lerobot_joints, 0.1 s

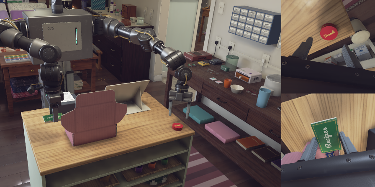R joints 106 17 -117 82 -71 17 66, 593 -206 110, 0 0 -100, -100 1 0, 55. L joints 92 23 -125 29 -52 38 64, 746 375 75, 26 -17 -95, 73 67 8, 76. Torso joints 747. Base. Camera 1722 -447 771, -77 47 -43, 49 87 7
{"right_j1.pos": 105.8, "right_j2.pos": 16.6, "right_j3.pos": -116.6, "right_j4.pos": 82.2, "right_j5.pos": -71.5, "right_j6.pos": 17.4, "right_j7.pos": 65.7, "right_grip.pos": 50, "left_j1.pos": 91.6, "left_j2.pos": 23.2, "left_j3.pos": -125.3, "left_j4.pos": 28.8, "left_j5.pos": -51.6, "left_j6.pos": 37.5, "left_j7.pos": 64.1, "left_grip.pos": 69, "t1.pos": 747.4, "forward.pos": 0.0, "left.pos": 0.0, "turn_left.pos": 0.0}

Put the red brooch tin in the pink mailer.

{"right_j1.pos": 105.8, "right_j2.pos": 16.5, "right_j3.pos": -116.5, "right_j4.pos": 82.2, "right_j5.pos": -71.5, "right_j6.pos": 17.4, "right_j7.pos": 65.7, "right_grip.pos": 41, "left_j1.pos": 89.0, "left_j2.pos": 21.3, "left_j3.pos": -126.5, "left_j4.pos": 24.7, "left_j5.pos": -49.0, "left_j6.pos": 39.3, "left_j7.pos": 66.1, "left_grip.pos": 69, "t1.pos": 747.6, "forward.pos": -0.1, "left.pos": 0.0, "turn_left.pos": 0.0}
